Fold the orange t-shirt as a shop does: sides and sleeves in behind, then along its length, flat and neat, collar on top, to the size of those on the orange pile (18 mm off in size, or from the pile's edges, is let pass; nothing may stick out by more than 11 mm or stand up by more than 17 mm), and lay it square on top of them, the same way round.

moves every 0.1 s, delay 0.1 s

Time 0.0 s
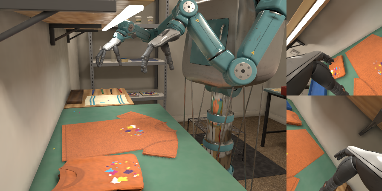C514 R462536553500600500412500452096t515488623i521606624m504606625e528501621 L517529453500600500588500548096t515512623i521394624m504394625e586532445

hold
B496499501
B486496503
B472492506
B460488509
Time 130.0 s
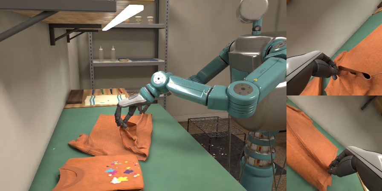C514 R503599546476597500403476501000t515539625i522551626m504545623e587572600 L486584460479598498597521506000t516449623i520435625m505461621e581550424

L517492497500502498500
L519492497500502498500
L522493496500502497500
L524493495501502497500e513493482
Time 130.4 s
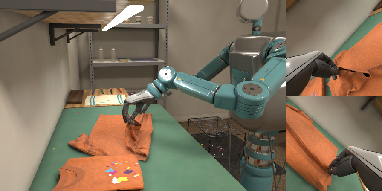C514 R503599546476597500403476501000t515539625i522551626m504545623e587572600 L493581459481598499598519504000t516449623i520435625m505461621e585549419

L524494495501503497500
L524495496500503497500
L524497496500502497500
L523498496500502498500
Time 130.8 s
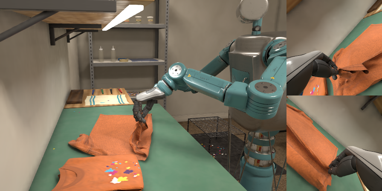C514 R503599546476597500403476501000t515539625i522551626m504545623e587572600 L504578457485599500599515500000t516449623i520435625m505461621e591547411

L521499497500502498500
L519501498500502497500
L517502498500502497500
L517504498500502497500
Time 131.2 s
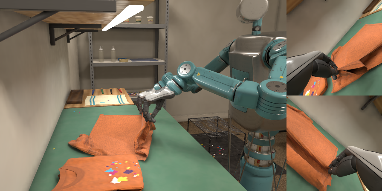C514 R503599546476597500403476501000t515540625i522551626m504545623e587572600 L513578456488599500599512497000t516449623i520435625m505461621e596545406

L516504498500502498500
L514504498500502498500
L513505499500502498500
L512506499500502498500
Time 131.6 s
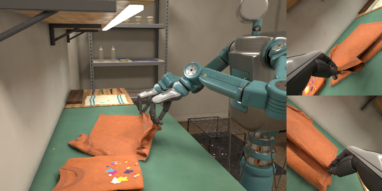C514 R503598546476597500403476501000t515540625i522551626m504545623e586572600 L520580455491600500599509494000t516449623i520435625m505461621e601544403

L510506499500502498500
L509505500
L508505500500501499500
hold
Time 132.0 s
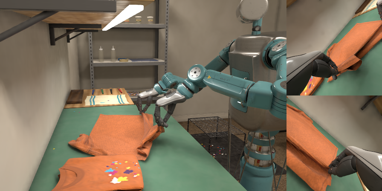C514 R503599546476597500403476501000t515540625i522551626m504545623e586572600 L524582455493600500599507492000t516449623i520435625m505461621e604544401

hold
hold
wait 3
R502499500 L504501500
R505497500500500499500e498497503 L509501499500501499500
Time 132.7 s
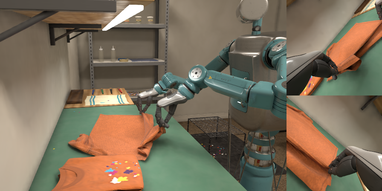C514 R503598546476597500403476501000t515540625i522551626m504545623e586572600 L525583454493600501599507492000t516449623i520435625m505461621e604544401

R507496500500500498500 L512502499500502499500
R507495501501500498500 L514502499500503499500
R508495501500500497500 L515503499500503499500
R508495500500500497500 L516504499500503499500
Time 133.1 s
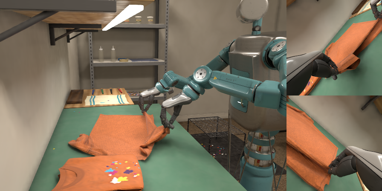C514 R507597546479598500402479501000t515540625i522551626m504545623e586571601 L530584454494600501599506488000t516449623i520435625m505461621e608542398

R509495500500500497500 L516505500500503499500
R510496500500500497500 L517505500500503499500
R511497500500500496500 L517506500500503499500
R511498499500500496500 L516506500500503499500
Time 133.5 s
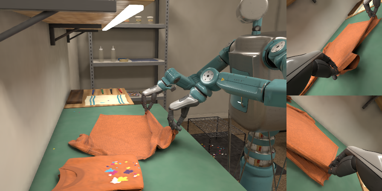C514 R511595546483599500401483501000t515540625i522551626m504545623e586571602 L538586454496600501599505484000t516449623i520435625m505461621e613540396

R511499499500500497500 L515507499500503498500
R511500500500500497500 L514508500500504498500
R510501500500500497500 L513509500
R510501500500500497500 L513509501500503499500
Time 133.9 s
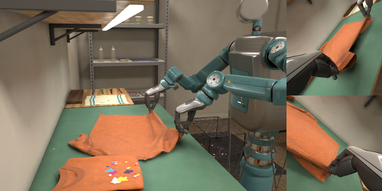C514 R516595545488599500401488501000t515540625i522551626m504545623e587572602 L544589454498600501598503479000t516449623i520435625m505461621e617537393

R510501499500500498500 L512509501500503499500
R510502499500500498500 L511509500499503499500
R509502499500500498500 L511510500499503499500
R509503500500500498500 L509510501
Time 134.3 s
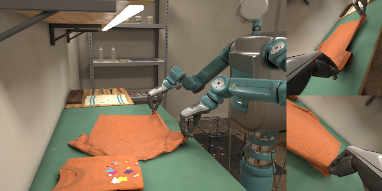C514 R520595545491600500400491501000t515540625i522551626m504545623e588573602 L549593454499600500597501475000t516449623i520435625m505461621e620536392

R508503500500500498500 L508509500500502499500
R507503500500500498500 L506508500500502499500
R506502500 L505507500500502499500
R505503500501500498500 L504507501
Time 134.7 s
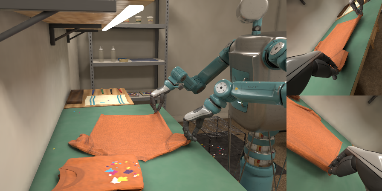C514 R524596545494600500400494501000t515540625i522551626m504545623e590574603 L552597454500600500596500472000t516449623i520435625m505461621e622535392

hold
R500501499500500500500
R500500500 L500500500
hold
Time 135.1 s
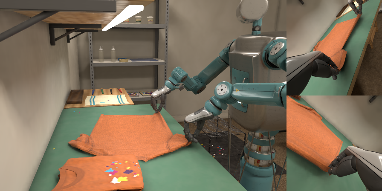C514 R524597545495600500400495501000t515540625i522551626m504545623e590574603 L553598454500600500596500472000t516449623i520435625m505461621e622536392

hold
R499500500 L497497500
R498499500 L494494500500499501500
R498499500500500501500 L491492500500498502500
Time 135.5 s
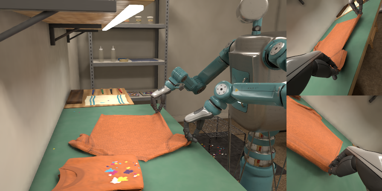C514 R524597545495600500400495501000t515540625i522551626m504545623e590574603 L552597454500600500596500472000t516449623i520435625m505461621e622536392

R498499500 L490491500501498502500
R498499500 L490490500501497502500
R497499500500500501500 L489490500500497502500
R497499500 L487490500500497502500e492501502
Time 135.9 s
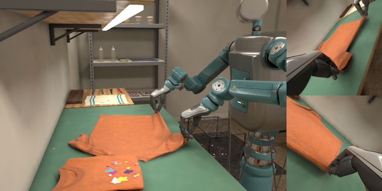C514 R523597545494600500400494501000t515540625i522551626m504545623e590574603 L548593454497600501597503476000t516449623i520435625m505461621e621536392

R497499501500500501500 L486491500500497502500
R496499500 L485491500501497502500
R496499500500500502500 L485492500501497502500
R496498500 L484493500500496503500
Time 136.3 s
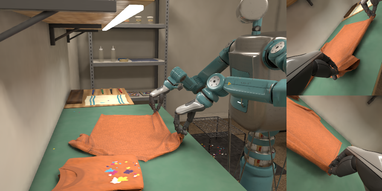C514 R522596545492600500400492501000t515540625i522551626m504545623e589574603 L542589454494600501598506480000t516449623i520435625m505461621e617538393

R495499501500500503500 L482493501500496504500
R494499501500501503500 L481493501500496504500
R495499501500501503500 L481494500500495503500
R495499500500500503500 L480494500500495504500
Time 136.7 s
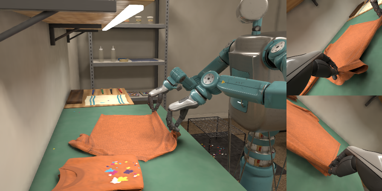C514 R519596545488599500401488502000t515540625i522551626m504545623e589574603 L534586455489599501598511486000t516449623i520435625m505461621e613541396

R494499500500500504500 L479495500501495504500
R493499501500500504500 L479495500501495504500
R493500501500500503500 L479496500500495504500
R493500501500500503500 L479497500500496504500
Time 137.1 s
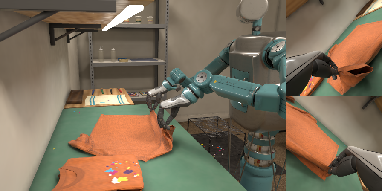C514 R517595546483599500401483501000t515540625i522551626m504545623e589574603 L525584455484599501598516494000t516449623i520435625m505461621e608544399

R493499500500500504500e498497503 L479498501500496504500
R493500500500500504500e498497503 L479499501500495504500
R492501501500500503500e500499501 L479501500500495504500
R492501501500500503500 L480503500500495504500
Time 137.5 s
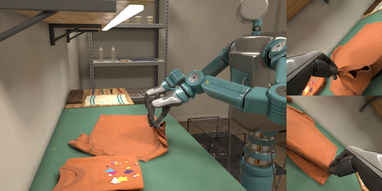C514 R513595546478598501402478501000t515540625i522551626m504545623e589573604 L515584455479598500598521500000t516449623i520435625m505461621e603548403

R492501500499500503500 L480504500499496503500
R493502500499500503500 L480505500499496503500
R492502501500500503500 L480506500500495503500
R492502501500500503500 L482506500500495503500e490505510
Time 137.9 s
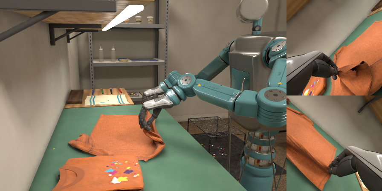C514 R510596546474597500403474501000t515540625i522551626m504545623e589573603 L506585455474597498596526506000t516449623i520435625m505461621e598551408

R493502500500500503500 L483506500500496503500
R494502500500500503500 L484506501500496503500
R494501500500500503500 L485506501499496503500
R494502501500500502500 L486506500499497503500
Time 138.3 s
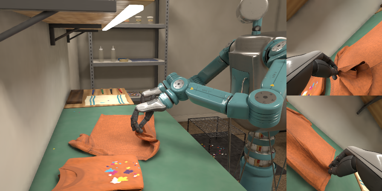C514 R507596546470595500405470501000t515540625i522551626m504545623e589573603 L499588455471595496595530513000t516449623i520435625m505461621e594554413

R495502501500500502500 L487506500500497503500
R496502500500500502500 L488506500500497502500
R496502500500500502500 L489506500499498502500
R496502500500500502500 L490506500499498502500
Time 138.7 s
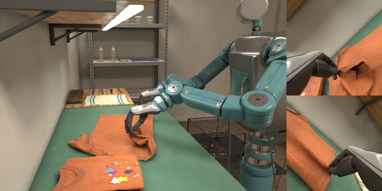C514 R504597546467594500406467501000t515540625i522551626m504545623e589573603 L493591455468594494593533516000t516449623i520435625m505461621e591556418

R496502500500500502500 L491506500500498502500
R497502500 L491506500500498502500
R497502500500500502500 L492506500500498502500
R497502501 L493505501
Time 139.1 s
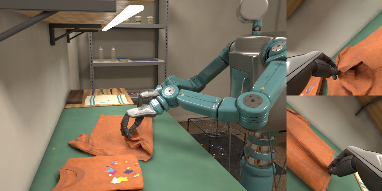C514 R503598546465594500406465501000t515540625i522551626m504545623e589573602 L489593455465593493592536519000t516449623i520435625m505461621e589558421

R498502501500500501500 L494505500499498501500
R498501500500500501500 L495504500499498501500
R498501500500500501500 L496504500500499501500
hold
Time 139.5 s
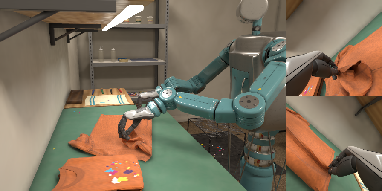C514 R502599547463593501407463501000t515540625i522551626m504545623e589574602 L487595455464593491591537521000t516449623i520435625m505461621e588559424

L499501500
hold
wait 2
L498501500
R499501500500500499500 L496502500500499499500
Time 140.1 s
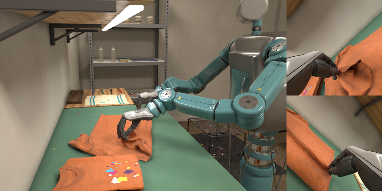C514 R501599547463593501407463501000t515540625i522551626m504545623e589574602 L486596455464593492590537521000t516449623i520435625m505461621e588560424

R498501500500500498500 L493502500501499498500
R497501500500500498500 L492502500501500498500
R497501501500500497500 L491502499500500498500
R497501500500500497500 L491504499500499497500
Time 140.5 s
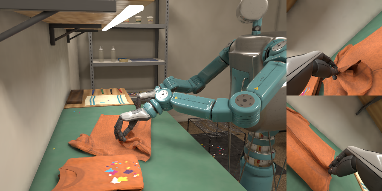C514 R501599547465594501406465501000t515540625i522551626m504545623e588573601 L483597455466594492591535522000t516449623i520435625m505461621e586559426

R497501500500500497500 L491503499501499497500
R497501500500500497500 L491503500501500497500
R498500501500500497500 L491503500501500497500
R498501500 L491503499
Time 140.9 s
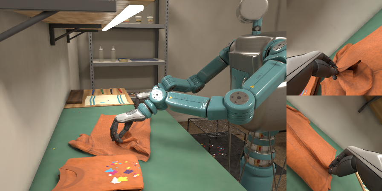C514 R500600547470595501405470501000t515540625i522551626m504545623e587572600 L480598455471595493593530523000t516449623i520435625m505461621e582558430

R498501500500500498500 L493503499500499498500
R498501500 L495502499
hold
L499501500
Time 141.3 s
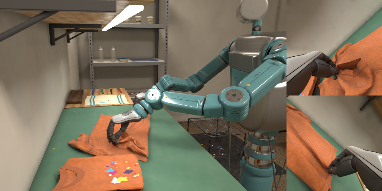C514 R499600547472596501404472501000t515540625i522551626m504545623e586571600 L477599455473596493593528524000t516449623i520435625m505461621e580557433

hold
L500500500
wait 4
R501499500500500499500 L502497500500501499500
R502498500 L505494500501502499500
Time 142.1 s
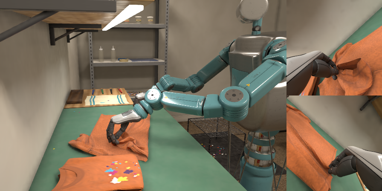C514 R499600547472596500404472501000t515540625i522551626m504545623e586571600 L477599455473596493593528524000t516449623i520435625m505461621e579557434

R502497500 L508491500501502500500e504495488
R503498500 L509491500500502499500
R503498500500500499500 L510490499500502499500
R504498500 L511490500500503499500
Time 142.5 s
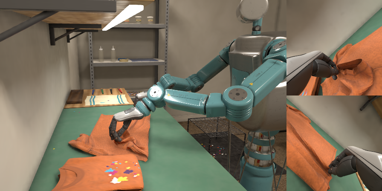C514 R500599547473596500404473501000t515540625i522551626m504545623e586571600 L480596455474596494594527521000t516449623i520435625m505461621e581555429

R504497500500500499500 L513490500500503499500
R505498500 L514489500500503499500
R505498499500500499500 L516490500500503499500
R506498499 L517490500501503499500
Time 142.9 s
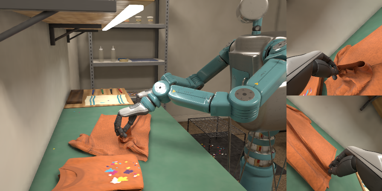C514 R502598547474597500403474501000t515540625i522551626m504545623e586571601 L485592455475597495595526517000t516449623i520435625m505461621e584554424

R507497499500500499500 L519491500501503499500
R507497500500500498500 L520491499500504498500
R507498500500500498500 L522492500500505498500
R508498500500500498500e499498504 L524492500500505497500
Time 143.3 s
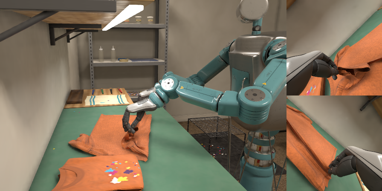C514 R505597546476597500403476501000t515540625i522551626m504545623e587571601 L493588455476597497596524513000t516449623i520435625m505461621e589553417

R509497499500500497500 L527493500500505496500
R509497499500500497500 L529492500501506496500
R510497499500500497500 L531493500501506496500
R511498500500500497500 L532494500500506496500e517488481
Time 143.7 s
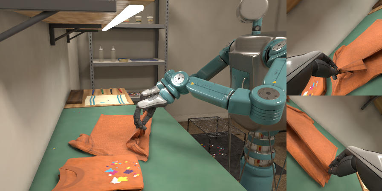C514 R508596546479598500402479501000t515540625i522551626m504545623e586571602 L505584455480598499598520505000t516449623i520435625m505461621e595550410

R510499500500500497500 L531496500500506496500
R509499499500500497500 L530498499500506496500
R509499499500500497500 L530501499500506496500
R510500499500500497500 L530503500500506496500
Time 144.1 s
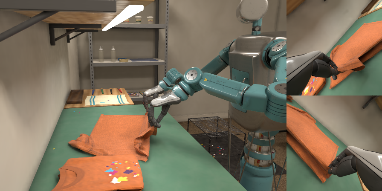C514 R513595546484599500401484501000t515540625i522551626m504545623e587572603 L519582454485599500599515496000t516449623i520435625m505461621e603546402

R510501500500500496500 L529505500500506497500
R509501500500500497500 L528508500500506497500
R508501499500500497500 L527510500500505497500
R508502499500500497500 L525511500500505497500
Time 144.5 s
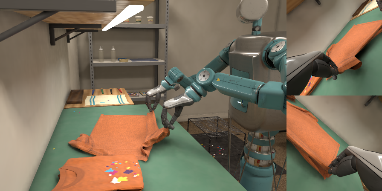C514 R517596546488599500401488501000t515540625i522551626m504545623e588572603 L531585454490599501599510487000t516449623i520435625m505461621e611542397

R507502499500500497500 L522511500500506496500
R506502500500500497500 L519511500500506497500
R505502500 L516510500500504498500
R505502500501500499500 L515510501500503499500
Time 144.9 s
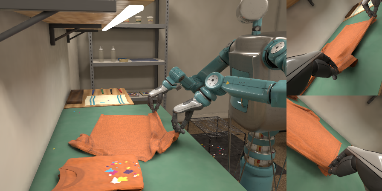C514 R520596545493600500400493501000t515540625i522551626m504545623e588573603 L541589454494600501598506479000t516449623i520435625m505461621e617538394

R505503500 L513510501500502500500
R504503499 L512510500500502500500
R503503500500500499500 L510510500500502500500
R503502500 L509510501500502500500
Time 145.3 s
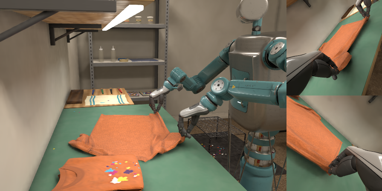C514 R522597545493600501400493501000t515540625i522551626m504545623e589573603 L547594454495600502597506476000t516449623i520435625m505461621e621537392

R502502500 L508510501
R502502500 L507509500500501501500
R502503500 L505509500500502501500
L504508501
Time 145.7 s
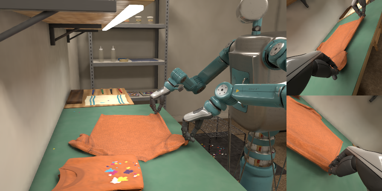C514 R523598545494600500400494501000t515540625i522551626m504545623e590574603 L551598455494600502596506473000t516449623i520435625m505461621e623536392

R501502500 L503508501500501500500
R501502500 L502507500
L501504500
hold
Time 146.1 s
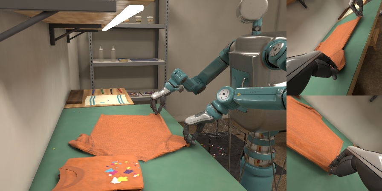C514 R524599545494600500400494501000t515540625i522551626m504545623e590574603 L552601455493600502596507472000t516449623i520435625m505461621e624537392

hold
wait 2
L501500500t502481490i500517494m499500500
Lt500500498i501507497m499487503
L502501499t499522502i501495500m499470505
